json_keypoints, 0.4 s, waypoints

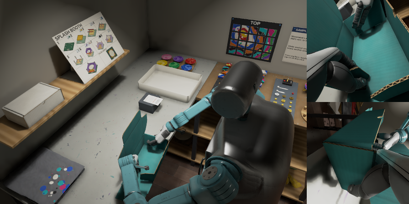R 504 -118 43, 76 -1 -65, 1 100 -1, 20, tips 15 29 124, 21 64 126, 5 62 126. L 486 83 17, -8 0 -100, -54 84 4, 0, tips 17 -38 124, 21 -51 125, 5 -52 124. Base. Camera 0 692 1129, 39 -66 -64, -88 -47 -5
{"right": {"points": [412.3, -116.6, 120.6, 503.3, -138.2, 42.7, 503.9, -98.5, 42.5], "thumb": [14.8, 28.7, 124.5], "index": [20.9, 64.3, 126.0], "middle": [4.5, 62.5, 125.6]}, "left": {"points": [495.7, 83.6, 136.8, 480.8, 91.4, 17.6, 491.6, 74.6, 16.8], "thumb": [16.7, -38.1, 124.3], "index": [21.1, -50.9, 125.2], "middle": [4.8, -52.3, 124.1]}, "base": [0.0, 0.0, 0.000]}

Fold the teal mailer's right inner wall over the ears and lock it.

{"right": {"points": [412.8, -116.8, 119.8, 503.9, -128.9, 41.9, 504.2, -108.9, 41.8], "thumb": [18.5, 61.3, 111.3], "index": [20.0, 45.7, 117.8], "middle": [4.5, 50.0, 120.1]}, "left": {"points": [494.9, 84.6, 131.5, 479.2, 93.5, 12.4, 490.4, 76.2, 11.4], "thumb": [18.1, -51.1, 119.7], "index": [20.4, -43.2, 122.0], "middle": [4.9, -49.3, 122.8]}, "base": [-0.1, 0.0, 0.000]}
